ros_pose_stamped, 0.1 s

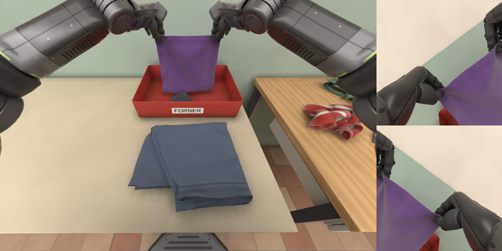R 765 -101 264, 56 17 -81, 79 17 59, 0, tips 16 37 125, 21 52 126, 2 47 125, -13 47 122, -27 49 109. L 765 102 262, 56 -17 -81, -79 17 -58, 0, tips 15 -41 124, 21 -51 126, 4 -49 125, -13 -47 121, -28 -49 109. Base. Head 0 34. Camera 208 0 397, 66 0 -75, 0 -100 0
right_pose: {position: {x: 0.7652, y: -0.1009, z: 0.2636}, orientation: {x: 0.591, y: 0.745, z: 0.256, w: 0.174}}
right_gripper: {position: 0.0000}
right_thumb: {thumb_x: 0.0158, thumb_y: 0.0373, thumb_z: 0.1252}
right_index: {index_x: 0.0208, index_y: 0.0517, index_z: 0.1261}
right_middle: {middle_x: 0.0023, middle_y: 0.0467, middle_z: 0.1252}
right_ring: {ring_x: -0.0126, ring_y: 0.0469, ring_z: 0.1217}
right_little: {little_x: -0.0272, little_y: 0.0485, little_z: 0.1092}
left_pose: {position: {x: 0.7650, y: 0.1022, z: 0.2622}, orientation: {x: -0.594, y: 0.744, z: -0.252, w: 0.176}}
left_gripper: {position: 0.0000}
left_thumb: {thumb_x: 0.0150, thumb_y: -0.0408, thumb_z: 0.1241}
left_index: {index_x: 0.0211, index_y: -0.0514, index_z: 0.1260}
left_middle: {middle_x: 0.0036, middle_y: -0.0491, middle_z: 0.1247}
left_ring: {ring_x: -0.0125, ring_y: -0.0468, ring_z: 0.1212}
left_little: {little_x: -0.0280, little_y: -0.0487, little_z: 0.1093}
base: {forward: 0.0000, left: 0.0000, turn_left: 0.000}
head: {pan: -0.001, tilt: 0.601}

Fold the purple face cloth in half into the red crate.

right_pose: {position: {x: 0.7658, y: -0.1008, z: 0.2641}, orientation: {x: 0.591, y: 0.745, z: 0.256, w: 0.174}}
right_thumb: {thumb_x: 0.0194, thumb_y: 0.0734, thumb_z: 0.1072}
right_index: {index_x: 0.0188, index_y: 0.0294, index_z: 0.1158}
right_middle: {middle_x: 0.0050, middle_y: 0.0379, middle_z: 0.1199}
right_ring: {ring_x: -0.0126, ring_y: 0.0477, ring_z: 0.1217}
right_little: {little_x: -0.0271, little_y: 0.0492, little_z: 0.1092}
left_pose: {position: {x: 0.7656, y: 0.1022, z: 0.2630}, orientation: {x: -0.594, y: 0.743, z: -0.253, w: 0.176}}
left_gripper: {position: 0.0003}
left_thumb: {thumb_x: 0.0199, thumb_y: -0.0742, thumb_z: 0.1064}
left_index: {index_x: 0.0190, index_y: -0.0299, index_z: 0.1157}
left_middle: {middle_x: 0.0048, middle_y: -0.0402, middle_z: 0.1198}
left_ring: {ring_x: -0.0125, ring_y: -0.0476, ring_z: 0.1211}
left_little: {little_x: -0.0280, little_y: -0.0486, little_z: 0.1093}
base: {forward: 0.0000, left: -0.0001, turn_left: 0.000}
head: {pan: -0.002, tilt: 0.601}
